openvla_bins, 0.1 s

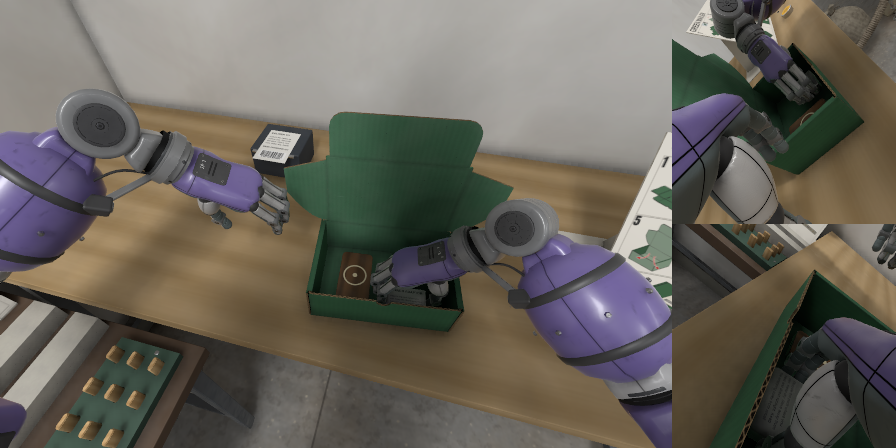R 120 129 526, -1 65 76, -99 -11 8, 61, tips 15 9 124, 21 85 125, 4 86 125, -13 83 121. L -132 0 483, 8 46 89, -99 -4 11, 68, tips 15 -5 124, 21 -88 125, 4 -88 125, -13 -89 121. Base. Camera 506, 0 -65 -76

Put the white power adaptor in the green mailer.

128 128 128 128 128 128 159 128 113 129 128 137 128 128 133 129 127 130 128 128 128 128 128 128 128 181 128 128 128 128 128 128 128 128 128 128 128 128 128 128 128
